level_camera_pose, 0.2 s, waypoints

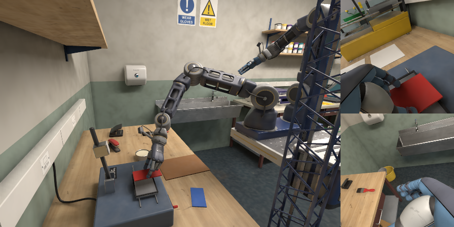R 507 25 1211, -80 47 -38, -16 44 88, 81, tips 13 -10 103, 18 89 104, 3 90 105, -11 90 102. L -89 417 594, -44 88 -15, -34 0 94, 28, tips 13 -12 105, 12 -68 105, 5 -37 56, -8 -35 50. Camera 565, 0 28 96, 100 -1 0
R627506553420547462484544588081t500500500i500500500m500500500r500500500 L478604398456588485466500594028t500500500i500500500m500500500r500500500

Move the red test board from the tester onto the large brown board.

R627506553420547462484544589081 L484601408457588483462500593013t501487497i501514498m500500499r500499498
